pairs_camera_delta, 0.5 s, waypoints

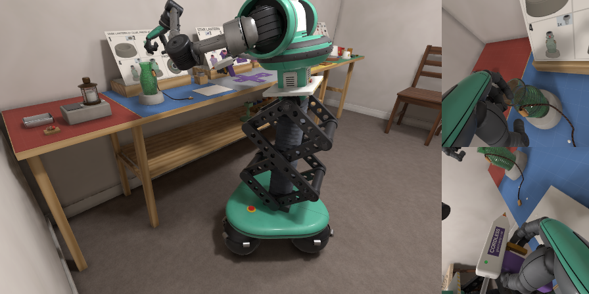R 37 -466 1378, 30 50 -82, -86 52 0, 49, tips 15 15 124, 24 79 126, 7 79 126, -10 41 62, -21 39 56. L -305 -445 1151, 1 87 50, 100 1 -4, 22, tips 17 -21 106, 17 -72 108, 7 -44 74, -10 -40 66, -21 -40 59. Base. Camera 1151, 0 -87 -49

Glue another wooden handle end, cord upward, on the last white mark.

R: position x=+0 y=+0 z=+0 grip=-15 thumb thumb_x=+1 thumb_y=+6 thumb_z=+0 index index_x=+0 index_y=-3 index_z=+0 middle middle_x=+0 middle_y=-4 middle_z=-1 ring ring_x=+0 ring_y=+0 ring_z=-1 little little_x=+0 little_y=+0 little_z=+0 | L: position x=-59 y=-9 z=-16 rotation rx=-1.1 ry=-13.3 rz=-6.9 grip=-1 thumb thumb_x=+0 thumb_y=+0 thumb_z=+0 index index_x=+0 index_y=+0 index_z=+0 middle middle_x=+0 middle_y=+0 middle_z=+0 ring ring_x=+0 ring_y=+0 ring_z=+0 little little_x=+0 little_y=+0 little_z=-1 | base forward=+0 left=+0 turn_left=+0.0
